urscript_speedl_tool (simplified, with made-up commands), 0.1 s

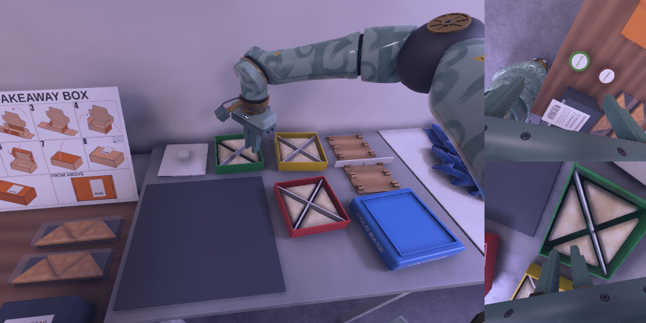R 27 399 451, 0 100 0, -70 0 72, 16. L -463 317 -68, 1 100 -1, -35 1 94, 110. Base. Head -21 46. Camera 472, 0 71 70, 100 0 0

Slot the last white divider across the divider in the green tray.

right: speedl(in_tool([-0.177, -0.172, 0.003, -0.02, 0.00, 0.58]), a=5)
right: rq_move(218)
left: speedl(in_tool([0.000, 0.000, 0.000, 0.00, 0.00, 0.00]), a=5)
left: rq_move(0)
set_base([0.000, 0.000, 0.00])
set_head([0.00, 0.00])
